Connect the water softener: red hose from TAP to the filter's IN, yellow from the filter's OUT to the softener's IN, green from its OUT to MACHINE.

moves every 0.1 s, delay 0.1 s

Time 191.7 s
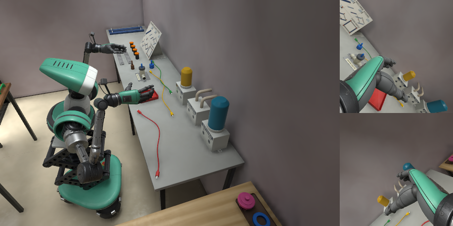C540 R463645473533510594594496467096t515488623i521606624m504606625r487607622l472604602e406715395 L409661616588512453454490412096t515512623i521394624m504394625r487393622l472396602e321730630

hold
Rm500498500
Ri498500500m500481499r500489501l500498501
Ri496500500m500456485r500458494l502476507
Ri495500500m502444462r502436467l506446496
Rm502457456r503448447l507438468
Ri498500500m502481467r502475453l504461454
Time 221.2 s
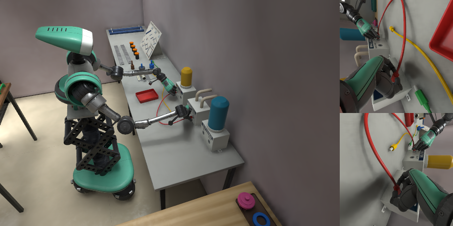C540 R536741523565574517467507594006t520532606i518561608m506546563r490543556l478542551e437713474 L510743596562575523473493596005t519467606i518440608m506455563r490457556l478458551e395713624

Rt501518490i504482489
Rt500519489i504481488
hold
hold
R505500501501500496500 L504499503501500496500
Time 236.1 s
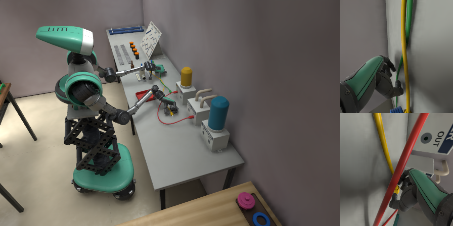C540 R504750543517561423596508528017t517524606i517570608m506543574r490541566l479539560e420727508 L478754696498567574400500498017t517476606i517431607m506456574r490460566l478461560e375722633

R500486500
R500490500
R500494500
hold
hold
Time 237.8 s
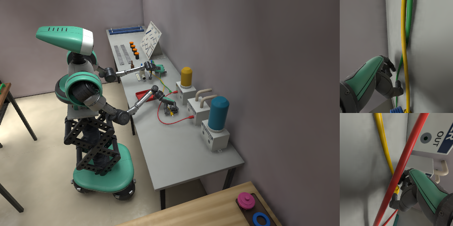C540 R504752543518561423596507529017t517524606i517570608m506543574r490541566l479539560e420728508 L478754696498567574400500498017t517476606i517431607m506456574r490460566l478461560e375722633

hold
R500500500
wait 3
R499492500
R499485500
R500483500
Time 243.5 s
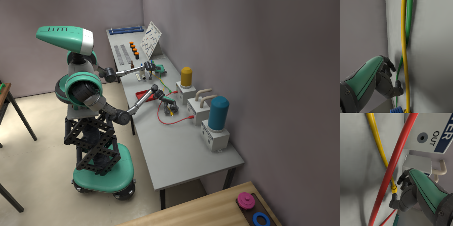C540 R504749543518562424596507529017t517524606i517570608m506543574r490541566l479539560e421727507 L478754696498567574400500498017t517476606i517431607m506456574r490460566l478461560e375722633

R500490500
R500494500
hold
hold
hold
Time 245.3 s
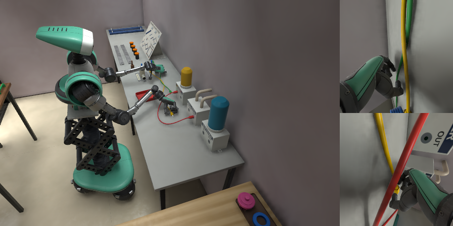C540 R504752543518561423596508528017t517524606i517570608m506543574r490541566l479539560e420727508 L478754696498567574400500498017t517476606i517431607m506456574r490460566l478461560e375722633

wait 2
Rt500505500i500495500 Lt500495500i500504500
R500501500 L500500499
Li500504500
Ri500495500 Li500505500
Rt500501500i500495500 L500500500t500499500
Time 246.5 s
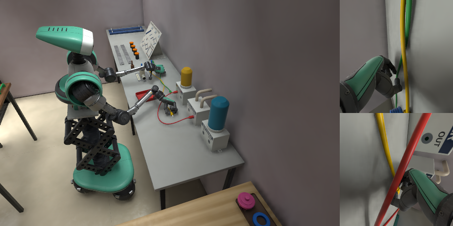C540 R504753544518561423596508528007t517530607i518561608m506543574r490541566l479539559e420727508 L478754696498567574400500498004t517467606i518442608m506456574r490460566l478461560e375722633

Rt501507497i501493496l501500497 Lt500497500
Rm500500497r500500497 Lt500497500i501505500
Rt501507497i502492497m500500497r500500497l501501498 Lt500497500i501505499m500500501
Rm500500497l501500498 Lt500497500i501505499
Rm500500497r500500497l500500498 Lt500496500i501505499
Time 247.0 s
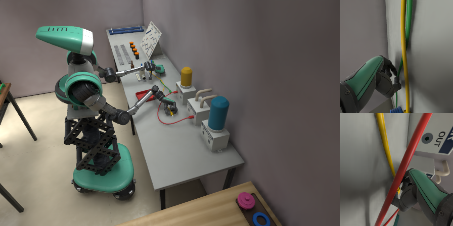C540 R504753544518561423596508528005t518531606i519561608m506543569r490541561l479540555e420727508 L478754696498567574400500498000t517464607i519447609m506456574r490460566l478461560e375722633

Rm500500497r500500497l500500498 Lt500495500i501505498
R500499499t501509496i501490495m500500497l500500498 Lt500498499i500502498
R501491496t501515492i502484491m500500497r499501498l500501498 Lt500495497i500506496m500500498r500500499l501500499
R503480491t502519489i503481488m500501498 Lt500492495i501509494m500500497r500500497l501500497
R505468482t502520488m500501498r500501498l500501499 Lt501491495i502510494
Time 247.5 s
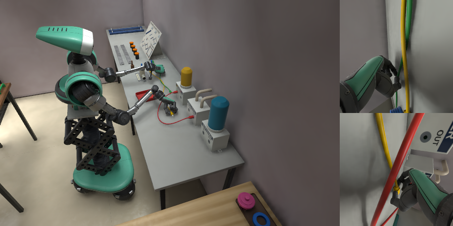C540 R505749542518561423595508529005t518532607i519560608m506544565r490541558l479540552e421727507 L478754696498567574400500498000t518463607i519448609m506456573r490460565l479461559e375722633

R507463472t502521488i504480487r500501498l500501499 Lm500500497r500500497
R509468461 Lm500500497r500500497l501500497
R511477453m500501499r500501499l500501499 Lm500500497
R511484449 Lm500500497r500500497
R511487449e501500466 Lm500500497r500500497l500500498
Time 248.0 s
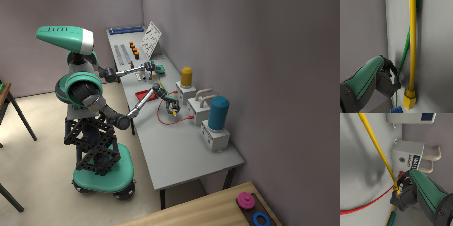C540 R510734518518561423595508529006t519532607i518560608m506545563r490542556l478542551e423728494 L478754696498567574400500498000t518463607i520448609m506456568r491460560l480461555e375722633

R510491454 Lm500500497l500500498
R508494460 Lm500500497r499499498
R507497464 Lm500500497l500499498
R506498466 Lr499499499
R506499465 Lm500499498r500499499
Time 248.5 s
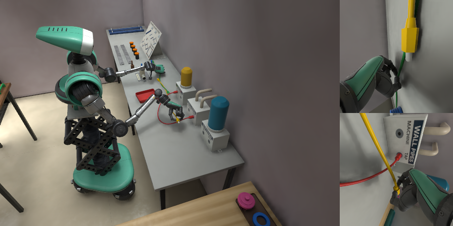C540 R514732500518561423596508528006t519532607i518560608m506545563r490542556l478542551e422728480 L478754696498567574400500498000t518463607i520448609m506456564r490459558l479460552e375722633

R507499465501500501500 Lr500499499l500499499
R507500465 Lr500499499
R506500465 Lr500499499
R506500465 Lr500498499l500499500
R506500465
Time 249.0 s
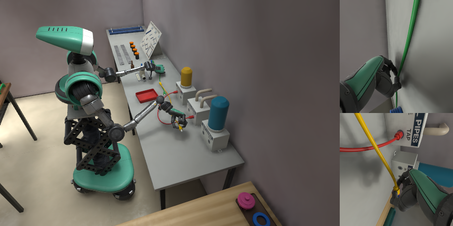C540 R518731481517562423596508528006t519531607i518560608m506545563r490542556l478542551e419726470 L478754696498567574400500498000t518463607i520448609m506455563r490458556l478459551e375722633

R506500466
R506500466
R506500465
R506500465
R506499465t500521487r499501500
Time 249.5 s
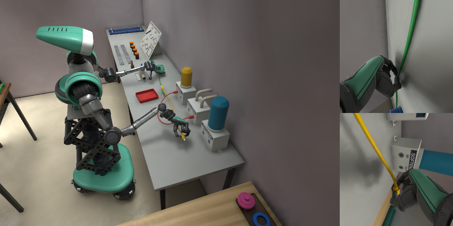C540 R521731463517562423596508528006t519531607i518560608m506545563r490542556l478542551e417724461 L478754696498567574400500498000t518463607i520448609m506455563r490457556l478458551e375722633

R506500466
R506500466
R506499466
R505499469
R505500474
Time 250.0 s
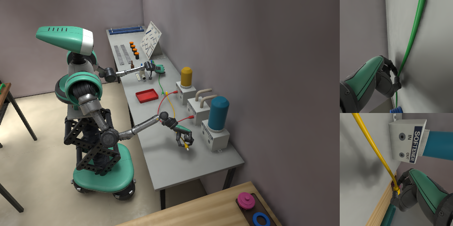C540 R525731444518561423596508528006t518532607i518560608m506545563r490543556l478542551e416721455 L478754696498567574400500498000t518463607i520448609m506455563r490457556l478458551e375722633

R503500483
R502499490
hold
hold
hold
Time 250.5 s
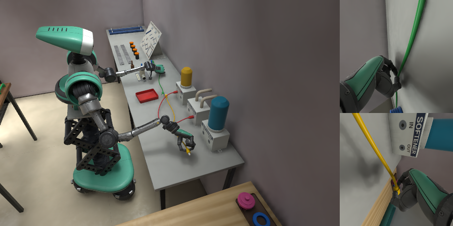C540 R526731440518561423596508528006t518532607i518560608m506545563r490543556l478542551e416720453 L478754696498567574400500498000t518463607i520448609m506455563r490457556l478458551e375722633

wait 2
Lt501493496i501507495m500500501r500500501
L500498500t500501499i499498497m500501505r500501502l500500502
L500489498t499509500i498487499m500501506r500501505l501502504
L500477494t499511499i497484499m500502508r500502505l501503507
L500466486t499511500i498485501m500501507
L500462477i499493500r500500502l500501504
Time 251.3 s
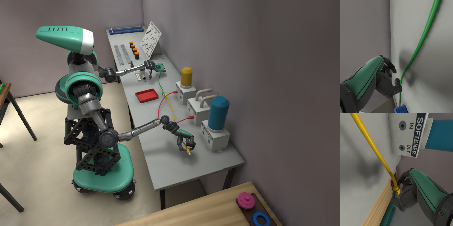C540 R526731440518561423596508528006t518532607i518560608m506545563r490543556l478542551e416720453 L478744692499567574400500498015t517474606i517431608m506457572r490459562l479461558e375722634

L500468464501498501500r500500502
L500478454501497501500l500500502
L501488447501496502500r500500502
L501493445501496502500r500500502
L501496444501496502500
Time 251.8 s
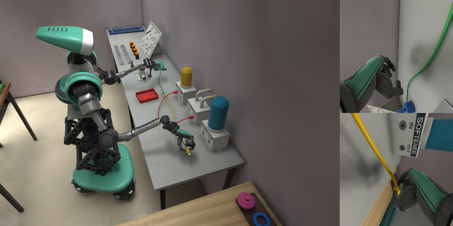C540 R526731440518561423596508528006t518532607i518560608m506545563r490543556l478542551e416720453 L478735670494566575400498494017t517475606i517430608m506457574r490459564l478461560e377726626

L501497445501496501500r500501501e507503485
L501497445501496501500r500501501e509498494
L500497445501496502500e512495496
L500497445500496502500e516492496
L501496445500496502500e519489497
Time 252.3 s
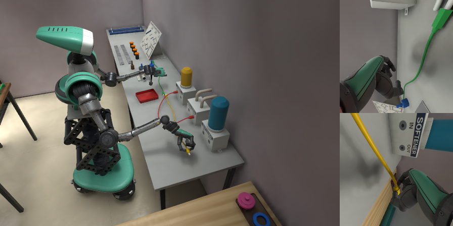C540 R526731440518561423596508528006t518532607i518560608m506545563r490543556l478542551e416720453 L478733640487564576401496487017t517475606i517430608m506457574r490460566l479461560e383725621

L500496446501496502500e520491488
L500497446501496502500e519495476
L501497445500497501500e518496468
L501496445500497501500e518494466
L500496448500497502500e519489472
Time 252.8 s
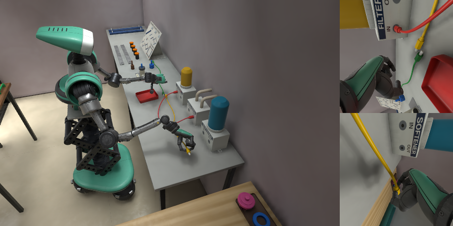C540 R526731440518561423596508528006t518532607i518560608m506545563r490543556l478542551e416720453 L479731609480562576402494480017t517475606i517430608m506457574r490460566l479461560e393722609

L500497453501497502500e521484482
L500497464501497501500e518483490
L500498476e513487494
L500499488e507493497
R499500500
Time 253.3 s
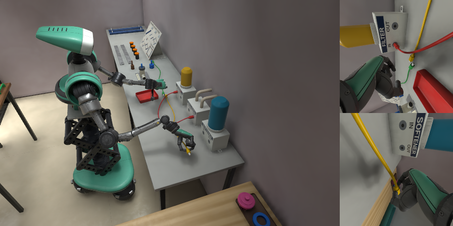C540 R526731440518561423596508528006t518532607i518560608m506545563r490543556l478542551e416720453 L479730595477561576403493477017t517475606i517430608m506457574r490460566l479461560e400715603

hold
hold
B500499500
B503492500
B508478499
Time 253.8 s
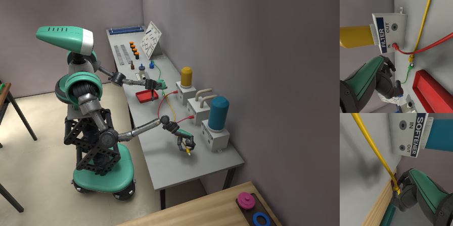C540 R526730439518561423596508528006t518532607i518560608m506545563r490543556l478542551e416720452 L479729594477562575403493477017t517475606i517430608m506457574r490460566l479461560e401715602

B514463499
B518453498
B519449498
B518452498
B515461499
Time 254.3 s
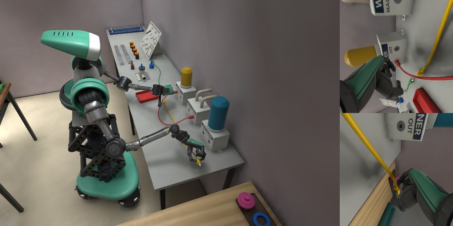C540 R542733418517562423596508528006t518532607i518560608m506545563r490543556l478542551e431720433 L496730573477561576403492477017t517475606i517430608m506457574r490460566l479461560e417715583

B510475499
L497499504
hold
hold
hold
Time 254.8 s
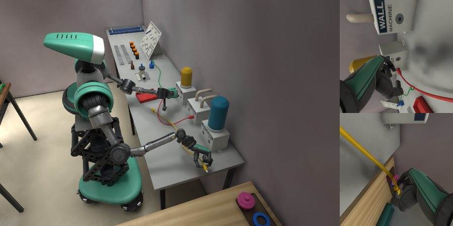C540 R545731414517561423596508528006t518532607i518560608m506545563r490543556l478542551e436720428 L500730569478561576403493477017t517475606i517430608m506457574r490460566l479461560e422715578

hold
hold
hold
hold
hold
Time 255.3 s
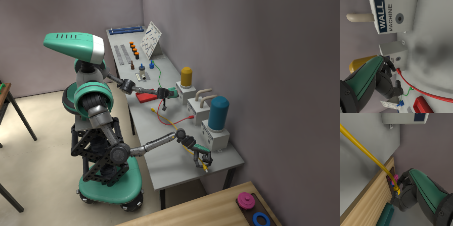C540 R546732413517561423596508528006t518532607i518560608m506545563r490543556l478542551e436720427 L500730568478561576403492478017t517475606i517430608m506457574r490460566l479461560e422715578

hold
hold
B500497500
B500491500
B500483500
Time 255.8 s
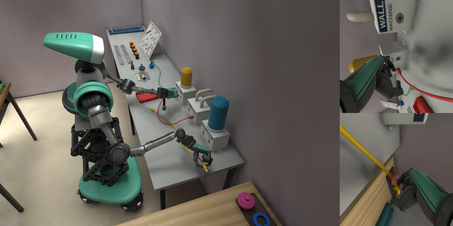C540 R546731413517561423596508528006t518532607i518560608m506545563r490543556l478542551e436720426 L500730568478562576403492478017t517475606i517430608m506457574r490460566l479461560e422715576

B500474500
B500465500
B500458501
B500453501
B500450500
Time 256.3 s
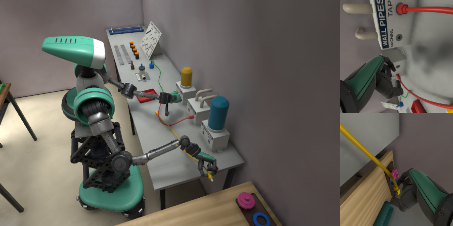C540 R553731392517561423596508528006t518532607i518560608m506545563r490543556l478542551e442720408 L507730547478561576403492477017t517475606i517430608m506457574r490460566l479461560e428715559

B500448500
B500446501
Rt500521486 B500446501
B500448500
B500452500
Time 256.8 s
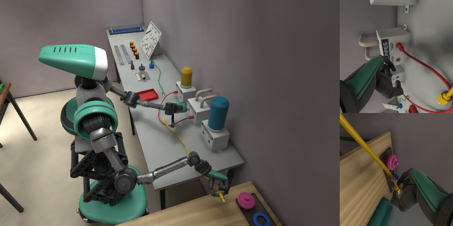C540 R562732368517562423596508528006t517532607i518560609m506545563r490543556l478542551e452720382 L516730523477561576403492477017t517475606i517430608m506457574r490460566l479461560e437715532

B500457500
B500464500
B500471500
B500479501
B500487501
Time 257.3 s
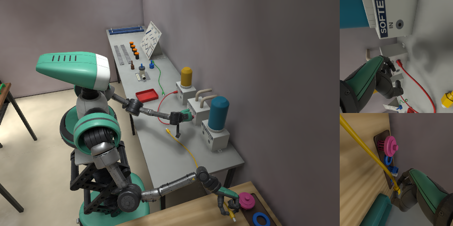C540 R568732351517562423596508528006t517532607i518561609m506545563r490543556l478542551e457720365 L521730506477561576403492477017t517475606i517430608m506457574r490460566l479461560e443715515

hold
hold
hold
hold
hold
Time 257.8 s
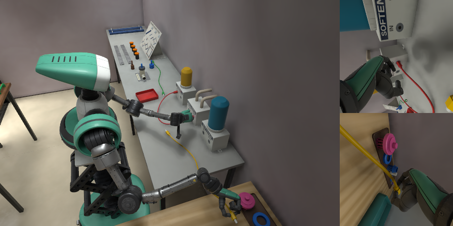C540 R568731351518561423596508528006t517532607i518561609m506545563r490543556l478542551e458720364 L521730506477561576403493477017t517475606i517430608m506457574r490460566l479461560e443715514

hold
hold
hold
L490504497500498500500e499501503
L480508492500496500500e496503505
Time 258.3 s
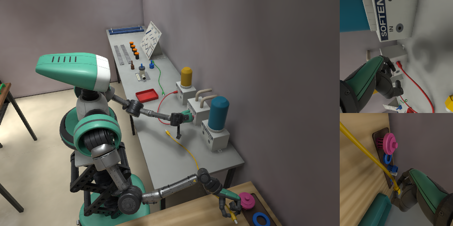C540 R568731351517561423596508528006t517532607i518561609m506545563r490543556l478542551e458720364 L520730505477561575403493476017t517475606i517430608m506457574r490460566l479461560e443715515

L469514487500494500500e484518491
L462517484500492500500e468532469
L458519483500491501500e460535458
L460518484500491501500e461527462
L470520489501494501500e472517477
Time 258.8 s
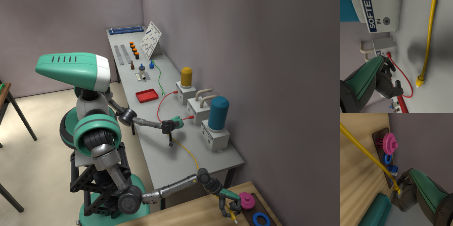C540 R568732350517561423596508528006t517532607i518561609m506545563r490543556l478542551e458720364 L501739497467562571407492463017t517475606i517430608m506457574r490460566l479461560e428728501

L483520494501496500500e484509491
L493515497e494503499
L498509499e499501502
hold
L500501500
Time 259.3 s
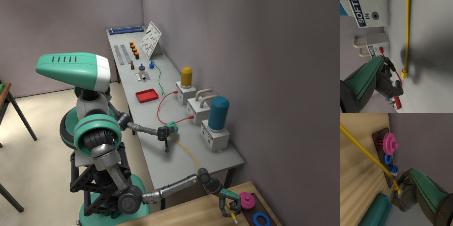C540 R568732351517561423596508528006t517532607i518561609m506545563r490543556l478542551e458720364 L497745495464562570409493460017t517475606i517430608m506457574r490460566l479461560e424731500

hold
hold
hold
L500507500502501501500e501499503
L500513499503501501500e502499506
L501515500504501500500e503499506
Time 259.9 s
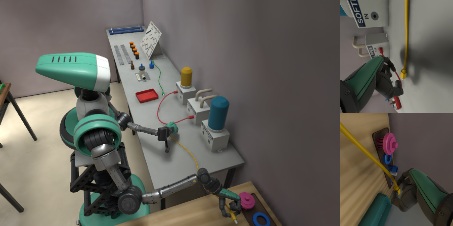C540 R568731350518561423596508528006t517532607i518561609m506545563r490543556l478542551e458719364 L497748495464559572408493461017t517475606i517430608m506457574r490460566l479461560e425730501

Rt502520487i505479486 L501513500e503499505
L500508500502500500500e502499504
L500504500e502499502
L500502500e501500501
hold
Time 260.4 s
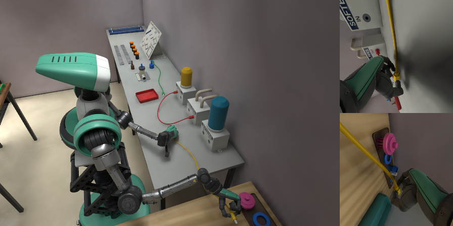C540 R568732351517561423596508528006t517532607i518560609m506545563r490543556l478542551e458720364 L497752495465557574408494461017t517475606i517430608m506457574r490460566l479461560e426730503

hold
hold
hold
Lt500495500i500505500
L500501500
Li500505500
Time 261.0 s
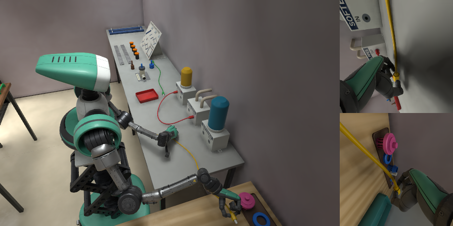C540 R568731351517561423596508528006t517532607i518560609m506545563r490543556l478542551e458720364 L497753495465557574408494461011t517472606i517434608m506457574r490460566l479461560e426730503

Li500505500
Li500505500
Lt500499500i500505500
L499500500t501497500i501505500
Lt500501500i500501500
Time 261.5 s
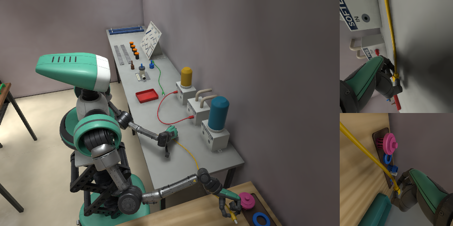C540 R568731351517561423596508528006t517532607i518560609m506545563r490543556l478542551e458720364 L497753495465557574408494461007t517470607i518439608m506457574r490460566l479461560e426730503

L500501500t501498498i501503498m500500499r500500499l500500499
L500501500t501494497i501505496m500500497r500500497l501500497
Lt501492497i501507496
Lm500500497r500500497
Lt500493497i501508497m500500497r500500497l501499497
